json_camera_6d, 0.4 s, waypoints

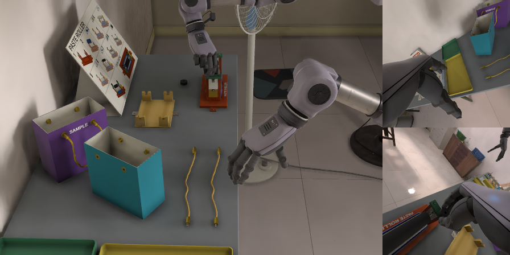R 57 -195 1867, 3 82 57, 41 51 -76, 19, tips 15 29 124, 22 63 125, 5 62 125, -12 43 55, -28 40 51. L 147 87 1187, 3 82 57, 98 -14 14, 96, tips 15 12 123, 26 -105 124, 5 -106 125, -16 -106 122, -40 -102 103. Base. Camera 1041, -3 -82 -57
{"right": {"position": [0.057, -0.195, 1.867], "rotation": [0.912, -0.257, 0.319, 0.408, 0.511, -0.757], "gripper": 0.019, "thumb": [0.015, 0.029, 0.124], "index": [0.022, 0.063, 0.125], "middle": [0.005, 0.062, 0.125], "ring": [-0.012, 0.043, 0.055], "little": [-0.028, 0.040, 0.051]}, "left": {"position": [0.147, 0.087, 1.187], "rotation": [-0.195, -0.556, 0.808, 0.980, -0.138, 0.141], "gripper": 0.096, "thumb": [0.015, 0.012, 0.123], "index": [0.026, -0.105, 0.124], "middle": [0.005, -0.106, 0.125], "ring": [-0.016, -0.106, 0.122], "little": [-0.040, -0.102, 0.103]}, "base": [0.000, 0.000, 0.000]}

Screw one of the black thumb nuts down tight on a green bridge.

{"right": {"position": [0.057, -0.195, 1.867], "rotation": [0.987, -0.116, 0.112, 0.158, 0.561, -0.813], "gripper": 0.004, "thumb": [0.016, 0.043, 0.120], "index": [0.022, 0.057, 0.123], "middle": [0.005, 0.054, 0.122], "ring": [-0.012, 0.044, 0.055], "little": [-0.028, 0.040, 0.051]}, "left": {"position": [0.147, 0.087, 1.187], "rotation": [-0.195, -0.556, 0.808, 0.980, -0.138, 0.141], "gripper": 0.096, "thumb": [0.015, 0.012, 0.123], "index": [0.026, -0.105, 0.124], "middle": [0.005, -0.106, 0.125], "ring": [-0.016, -0.106, 0.122], "little": [-0.040, -0.102, 0.103]}, "base": [0.000, 0.000, 0.000]}
